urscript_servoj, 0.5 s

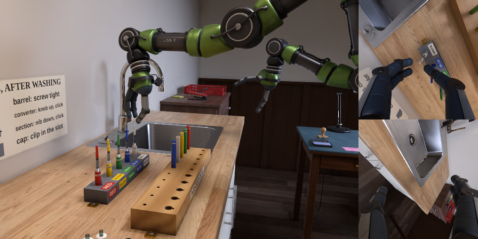R joints 20 -22 137 0 -108 2, 393 -338 201, 67 -27 -70, 64 -27 72, 126, tips 0 -75 146, 12 74 147, -12 74 147. L joints -9 48 43 -11 -112 -27, 718 122 172, 23 -15 -96, -80 54 -27, 22, tips 0 20 145, 12 -19 147, -12 -19 146. Torso joints 830. Base. Camera 306 1034 365, 27 -94 -20, -96 -28 2
servoj([0.3540, -0.3892, 2.3873, 0.0012, -1.8936, 0.0331]) # right
rq_move(0) # right
set_thumb([0.000, -0.075, 0.146]) # right
set_index([0.012, 0.074, 0.147]) # right
set_middle([-0.012, 0.074, 0.147]) # right
servoj([-0.1598, 0.8408, 0.7451, -0.1929, -1.9599, -0.4738]) # left
rq_move(211) # left
set_thumb([0.000, 0.020, 0.145]) # left
set_index([0.012, -0.019, 0.147]) # left
set_middle([-0.012, -0.019, 0.146]) # left
set_torso([0.830])
set_base([0.000, 0.000, 0.0000])

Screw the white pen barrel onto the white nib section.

servoj([-0.1520, 0.8486, 0.7316, 0.2733, -1.9080, 0.7210]) # left
rq_move(210) # left
set_index([0.012, -0.020, 0.147]) # left
set_middle([-0.012, -0.019, 0.147]) # left
